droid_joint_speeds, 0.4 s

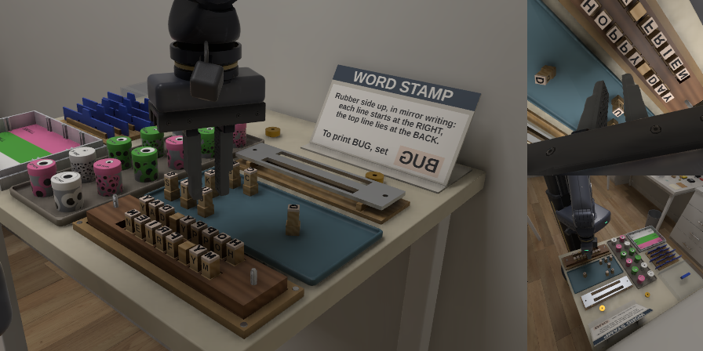R joints 39 29 109 0 42 -82, 331 -220 73, -1 1 -100, -67 74 1, 19. Torso joints 500. Base. Camera -165 -457 333, 86 30 -41, 34 -94 1

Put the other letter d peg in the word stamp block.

[0.16, 0.35, -0.61, -0.01, 0.25, 0.85, 0.83, 0.000, 0.000, 0.000, 0.000]
